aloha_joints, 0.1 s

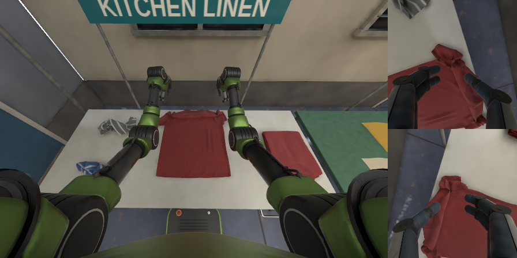R joints -3 48 64 7 -71 155, 805 -199 1019, 6 -16 -99, -91 -41 1, 46, tips 0 -32 145, 12 31 147, -12 31 147. L joints -3 49 62 8 -70 153, 811 196 1019, 7 16 -99, 90 -43 -1, 45, tips 0 32 146, 12 -31 146, -12 -31 147. Torso joints 637. Base. Head 0 55. Camera 118 -1 1631, 57 0 -82, 0 -100 0
[-0.044, 0.855, 1.077, 0.140, -1.228, 2.677, 0.36, 0.000, 0.032, 0.146, 0.012, -0.031, 0.146, -0.012, -0.031, 0.147, -0.044, 0.837, 1.113, 0.123, -1.242, 2.704, 0.36, 0.000, -0.032, 0.145, 0.012, 0.031, 0.147, -0.012, 0.031, 0.147, 0.637, 0.000, 0.000, 0.000, 0.000, 0.959]

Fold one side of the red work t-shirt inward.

[-0.045, 0.842, 1.110, 0.138, -1.244, 2.679, 0.36, 0.000, 0.032, 0.146, 0.012, -0.031, 0.146, -0.012, -0.031, 0.146, -0.044, 0.824, 1.144, 0.122, -1.258, 2.705, 0.36, 0.000, -0.031, 0.145, 0.012, 0.031, 0.147, -0.012, 0.030, 0.147, 0.637, -0.033, 0.002, -0.003, -0.001, 0.957]
